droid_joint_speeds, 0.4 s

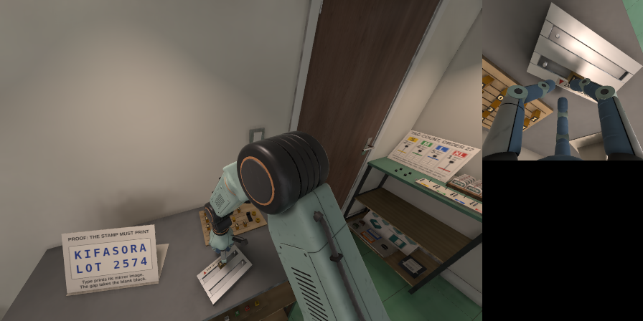R joints -15 28 115 -3 32 -92, 419 115 64, -1 0 -100, -32 95 0, 28, tips 0 -22 147, 19 11 147, -19 11 147. Torso joints 301. Base. Camera 54 178 726, 80 -31 -52, -36 -93 0

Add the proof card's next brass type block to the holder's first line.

[0.10, 0.33, -0.74, -0.08, 0.42, 0.34, 0.80, 0.000, 0.000, 0.000, 0.000, 0.000, 0.000, 0.000, 0.000, 0.000, 0.000, 0.000, 0.000, 0.000]
